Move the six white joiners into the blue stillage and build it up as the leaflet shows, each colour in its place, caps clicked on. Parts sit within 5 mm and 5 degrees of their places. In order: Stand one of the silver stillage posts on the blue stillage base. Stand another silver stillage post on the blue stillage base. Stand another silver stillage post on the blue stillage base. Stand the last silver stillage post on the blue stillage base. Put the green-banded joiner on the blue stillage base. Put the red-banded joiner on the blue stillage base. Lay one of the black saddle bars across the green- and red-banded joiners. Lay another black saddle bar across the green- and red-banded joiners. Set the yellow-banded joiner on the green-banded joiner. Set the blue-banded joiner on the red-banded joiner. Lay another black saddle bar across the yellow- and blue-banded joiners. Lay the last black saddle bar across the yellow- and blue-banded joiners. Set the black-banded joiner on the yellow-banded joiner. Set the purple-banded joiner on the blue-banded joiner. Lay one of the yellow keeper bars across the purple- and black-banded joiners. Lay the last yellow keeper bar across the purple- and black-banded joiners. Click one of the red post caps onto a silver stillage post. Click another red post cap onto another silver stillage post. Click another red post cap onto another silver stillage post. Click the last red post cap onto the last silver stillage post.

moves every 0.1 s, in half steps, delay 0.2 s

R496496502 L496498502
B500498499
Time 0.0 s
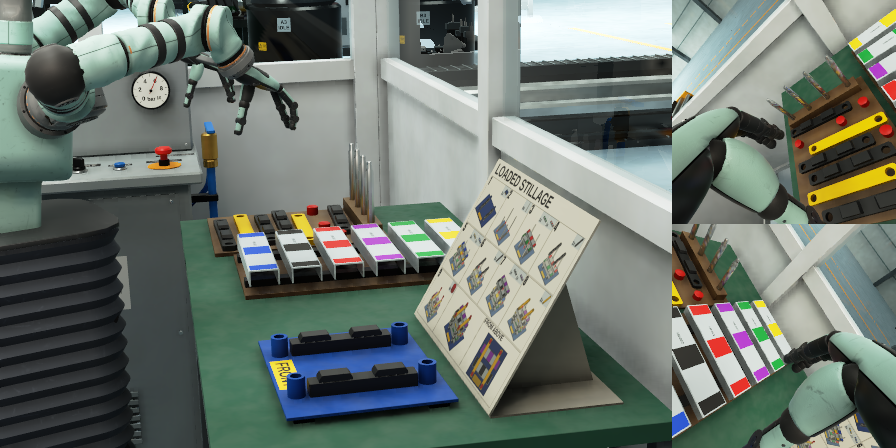C515 R466579731500600501587500550081t513490603i518589604m503590605e392546671 L432580822500600500414500450080t513510603i518411604m503410605e378524877

B500492497
R498498498 L498496498 B500484493
B499476489
B499469486
B499462483
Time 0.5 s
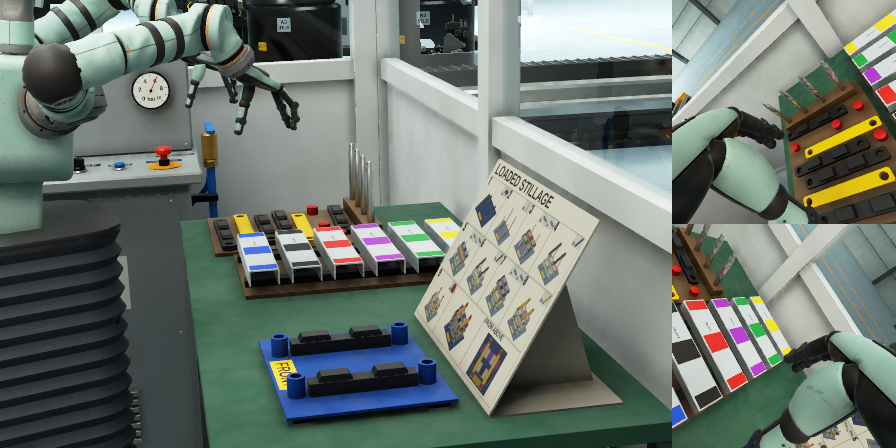C515 R466578726500600500587500549081t513490603i518589604m503590605e392546667 L434580817500600500413499451080t513510603i518411604m503410605e381524873

B499455481
B498449478
B498445476
B498441474
B497437472
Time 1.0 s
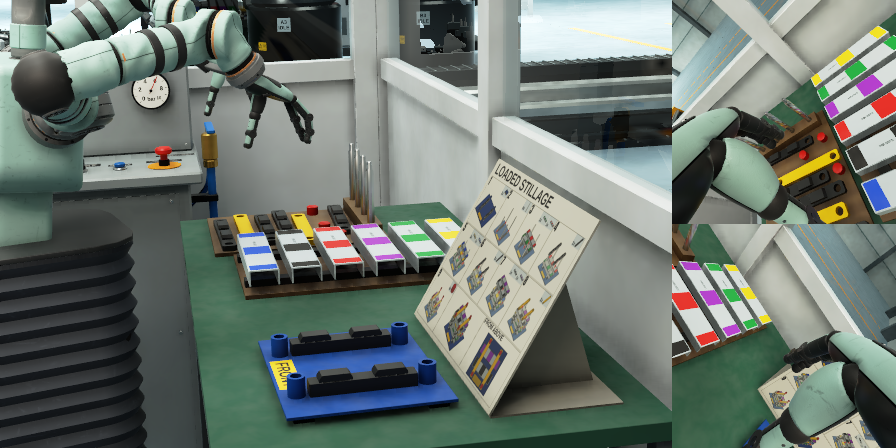C515 R473579695499600500591500542081t513490603i518589604m503590605e394546643 L448580788499600500409499457080t513510603i518411604m503410605e397524850

B497435471
B498433471
B498433471
B497434471
B497435472
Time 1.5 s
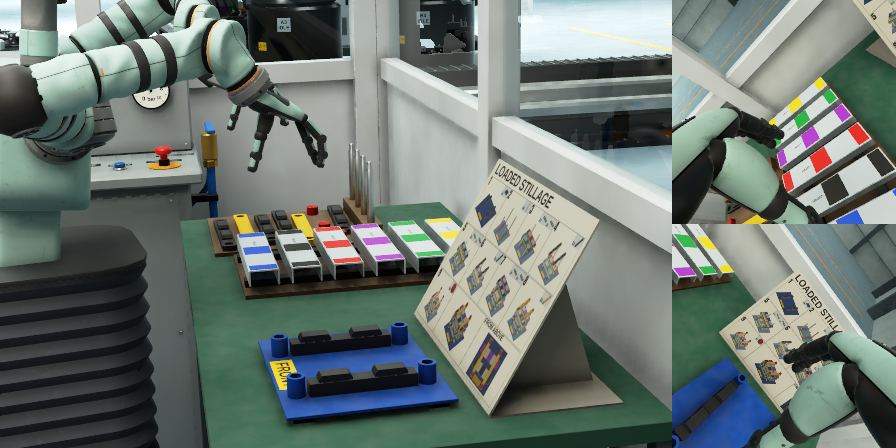C515 R478579648500600501595500532081t513490603i518589604m503590605e394546607 L463580743499600500405500468080t513510603i518411604m503410605e419524812

B498437473
B498441474
B498446476
B498451479
B498457481
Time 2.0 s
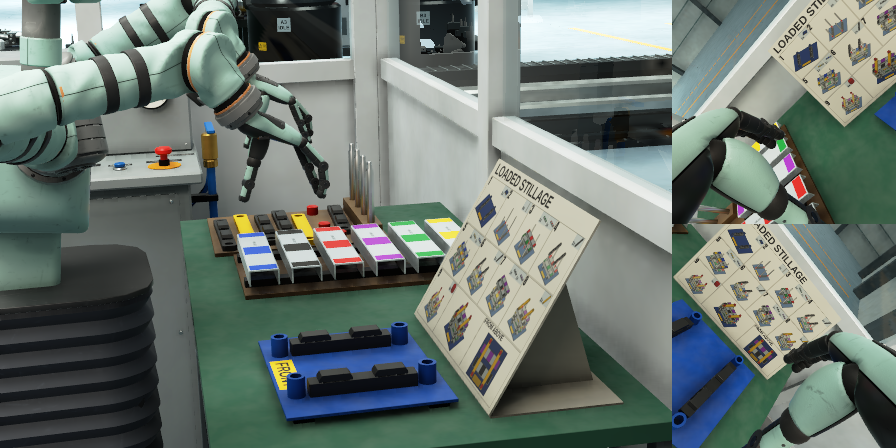C515 R479579602500600501598500522081t513490603i518589604m503590605e390546570 L473580699499600501403500478080t513510603i518411604m503410605e437524771

B499463484
B499470487
B499478490
B500486494
B500493497
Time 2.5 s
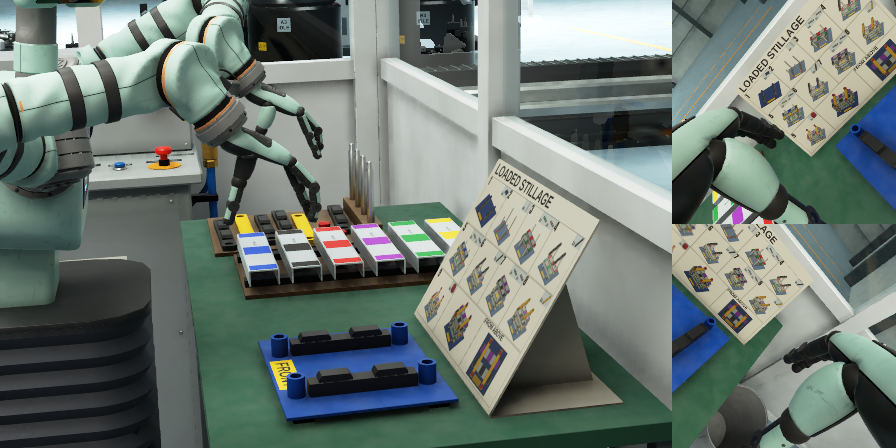C515 R476579574500600501599500515081t513490603i518589604m503590605e385546545 L477580671499600501401500484080t513510603i518411604m503410605e447524742

hold
hold
hold
hold
L498498496
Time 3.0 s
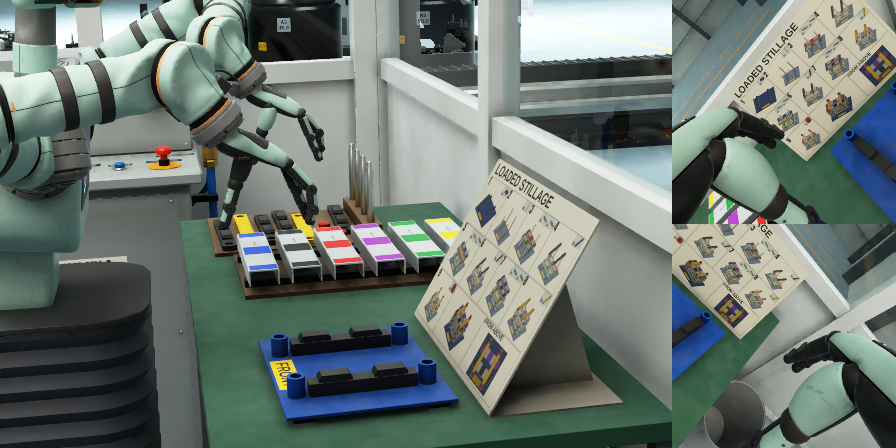C515 R476579573500600501599500515081t513490603i518589604m503590605e385546543 L477580670499600500401499485080t513510603i518411604m503410605e447524740

hold
hold
hold
hold
hold
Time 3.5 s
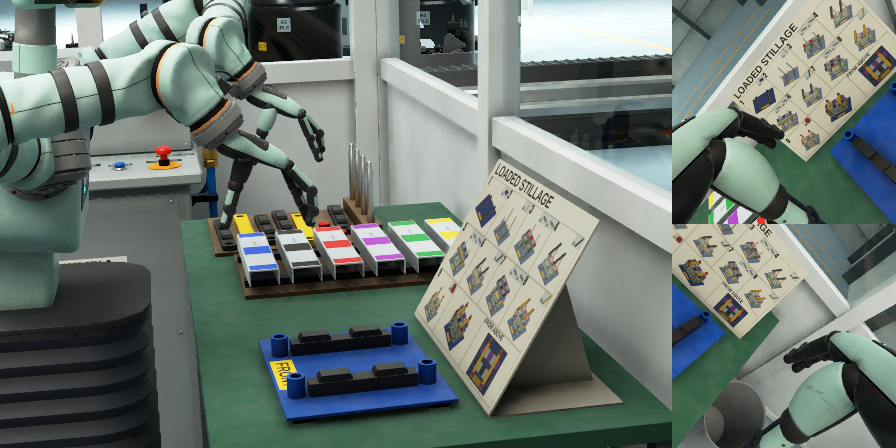C515 R476579572500600501599500515081t513490603i518589604m503590605e385546543 L477580669499600500401500485080t513510603i518411604m503410605e447524740

R498506500e495482508 L498506500e494492494
R500522500e492470522 L500524500e487488489
R500538502500500502500e492474531 L500540502500500502500e487498487
R500548504e495486536 L500548504e491510487
R500550504e495494536 L500548504e493512487
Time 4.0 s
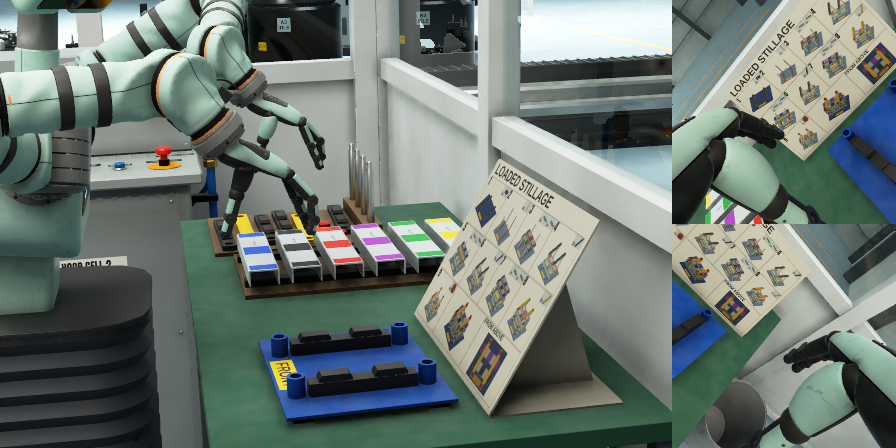C515 R476584572499600501599501515081t513490603i518589604m503590605e383541547 L478586669499600500401499485080t513510603i518411604m503410605e446523738

R498542502e496504532 L498540502e493514487
R494534502e496516528 L494532502e491514489
R492522501e493540516 L492522501500500498500e487512491
R492506499500500498500e492544501 Le483500491
Re496524498 L496496502
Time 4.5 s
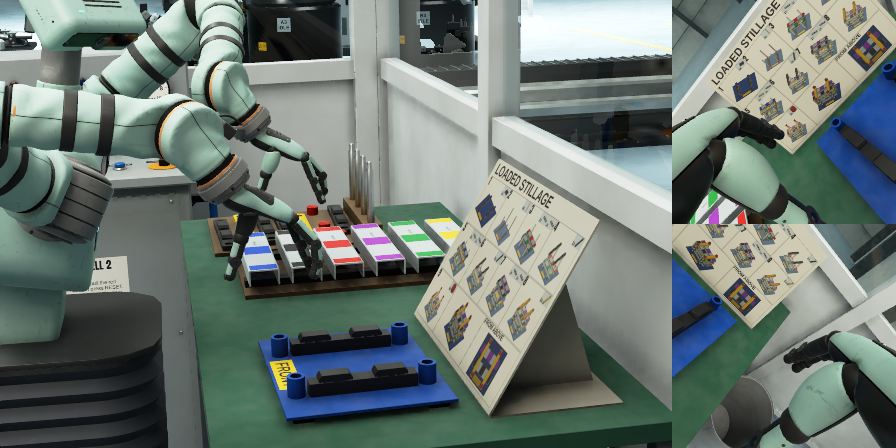C515 R476596573499600500599501515081t513490603i518589604m503590605e382542554 L478598669499600500401499485080t513510603i518411604m503410605e444526735

hold
hold
hold
L514498525509508493500t500499500i500501500m500502500
L528496550519514485500t500493501i500507501m500507500
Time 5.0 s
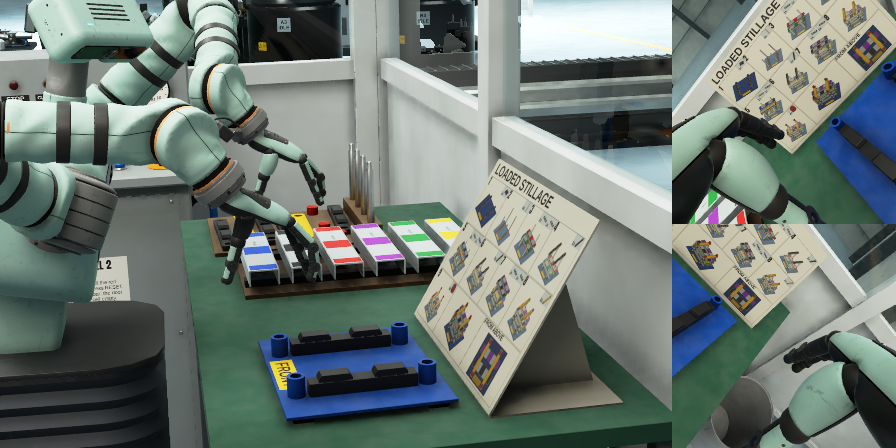C515 R476596572500600501599500515081t513490603i518589604m503590605e381548555 L477598669499600500401499485080t513510603i518411604m503410605e441526735

L533496565523516484500t500489501i500512501m500512500
R498496504 L533496567523518482500t500485501i500514501m500512500
L535496567523518482500t500487500i500512500m500512500
L535498567523518482500t500488500i500511500m500512500
L535498567525518482500t500488500i500511500m500512500
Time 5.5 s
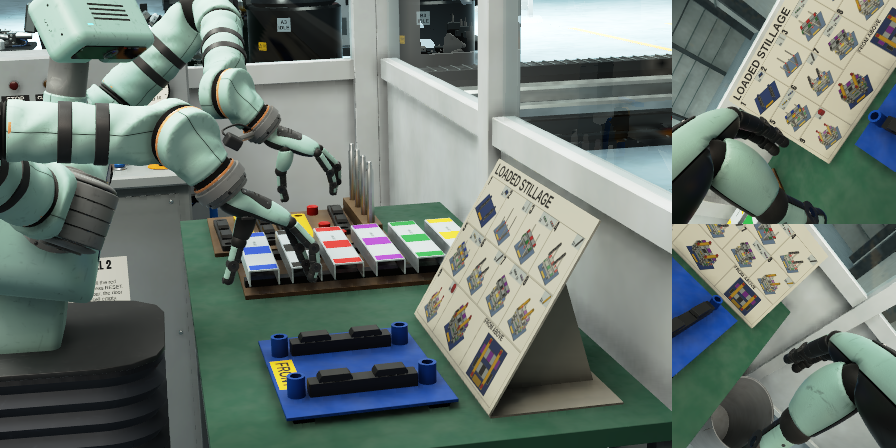C515 R476596573500600501599500515081t513490603i518589604m503590605e381548555 L486597684514597517401515500060t513497605i518425606m503423605e441527743

L533498567525518482500t500489500i500510500m500512500
L533498569525518482500t500491499i500505499m500502499
L533500573523516482500t500501500i500503500m500501500
L531502576525516482500t500499500i500502500m500503500
L526506578527518482500t501490498i500508499m500506500
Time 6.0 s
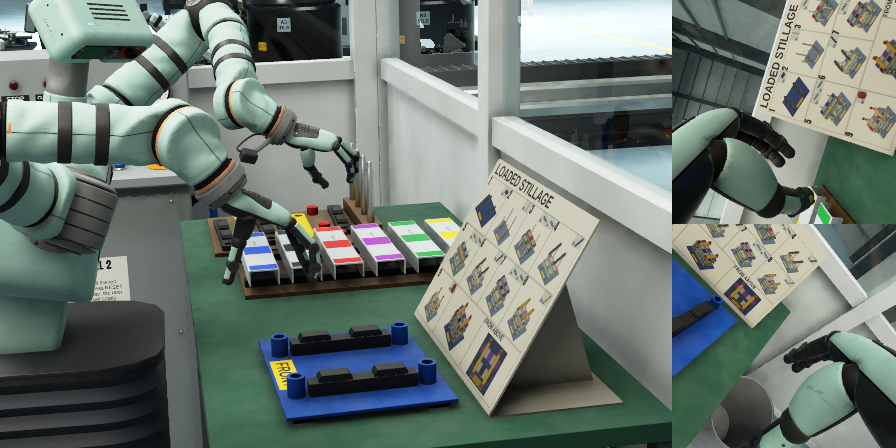C515 R476596572500600501599500515081t513490603i518589604m503590605e381548555 L497597703535587535407528522031t513481604i518439605m504437605e440532757

L524510584527516484500t500499500i500501500m500501500e479530565
L522514590527514486500t500495499i500503499m500502499e473532564
L515520593527514488500t499504501i500497500m500499500e469538562
L509524595529512488500e463538563
L503526596527510490500m500500501e460536555
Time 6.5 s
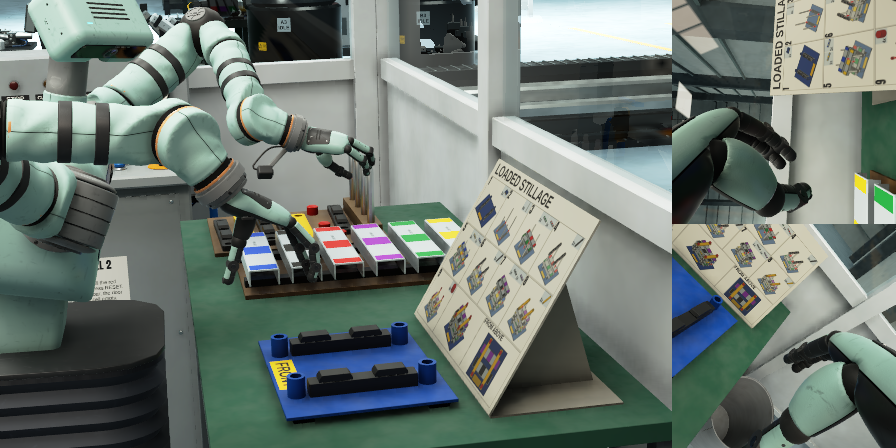C515 R476596572499600501599500515081t513490603i518589604m503590605e381547555 L505599727553570548417533544023t513478604i518443605m504440605e435541775

L499530596527508494500
L497532596527506494500
L495532596527506494500
L495532594525506494500
L495532594525506494500
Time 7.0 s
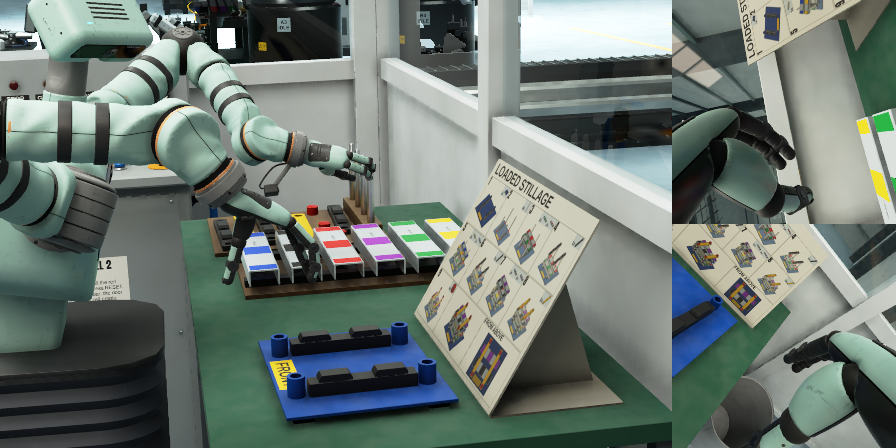C515 R476596573500600501599500515081t513490603i518589604m503590605e381547555 L507608754562551559423525559027t512481605i518441605m504440606e423551791

L495532596527506494500e452538533
L495534596527506494500e458540527
L495532596527506494500
L495530594527506494500
L495534594524508496500
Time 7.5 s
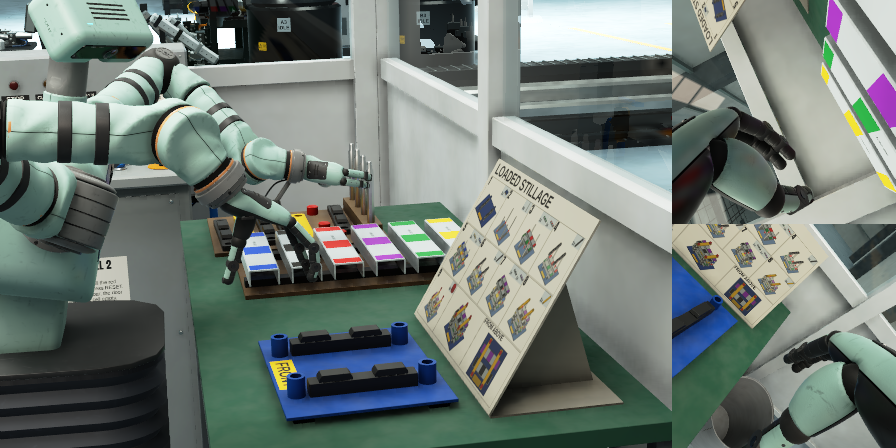C515 R476596573500600501599500515081t513490603i518589604m503590605e381548555 L506617780568532566428513568027t512481605i518441605m504441606e409561801

L497532594524508496500
L495530590525506494500
L496528582523506494500
L497522568520504495500e512516501
L496516554516502497500
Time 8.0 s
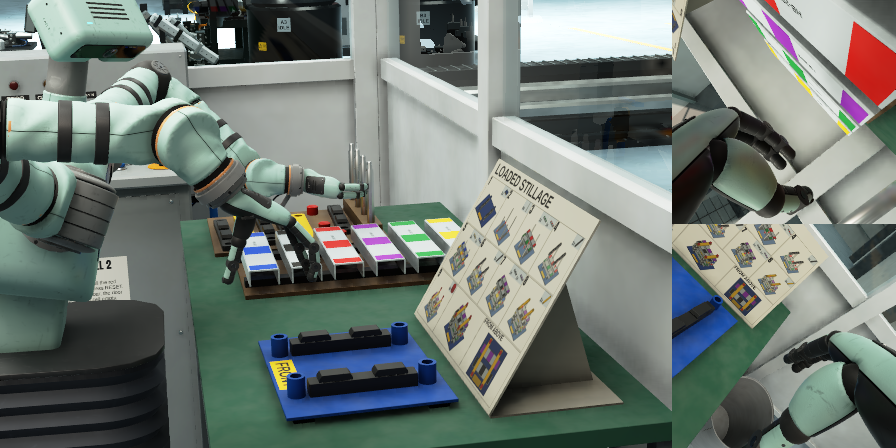C515 R476596573500600500599500515081t513490603i518589604m503590605e381547555 L505627808574511566434498575027t512481605i518441605m504441606e404569804

L496506530508502499500
L497500508
hold
hold
hold
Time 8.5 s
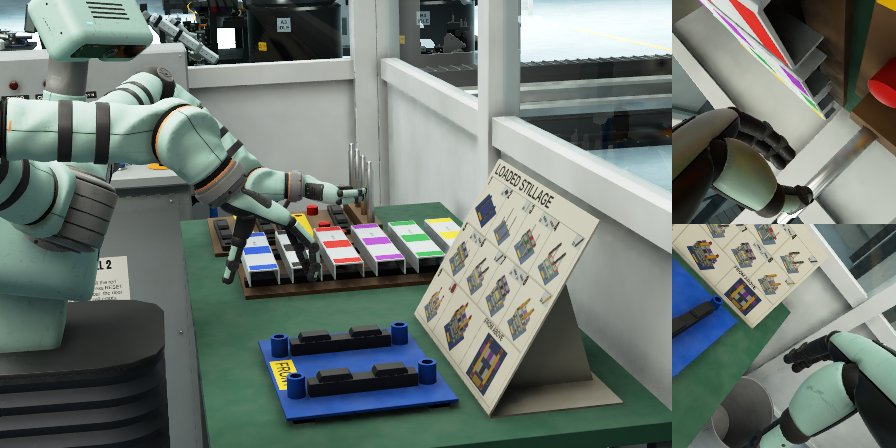C515 R476596573500600500599500515081t513490603i518589604m503590605e381547555 L505629816575505565435493576027t512481605i518441605m504441606e405570804

L498498500
Le498506502
Le485516507
Le481524509
L498496500e481526509
Le481526509
